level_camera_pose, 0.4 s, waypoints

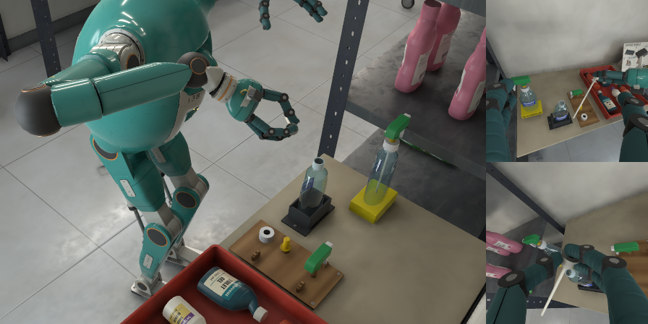R 139 724 911, 87 48 -9, -38 55 -75, 6, tips 0 -13 145, 12 5 146, -12 15 146. L 148 597 1140, 44 43 -79, -86 -5 -50, 126, tips 0 75 145, 12 -74 147, -12 -74 147. Base. Camera 1090, 4 68 74, 100 -6 0
R535681478587548491462555425006t500500500i500500500m500500500 L537649535544543421414495450126t500500500i500500500m500500500 B500500500

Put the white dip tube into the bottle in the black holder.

R543675486595531500498508400000t500506498i500498499m500493498
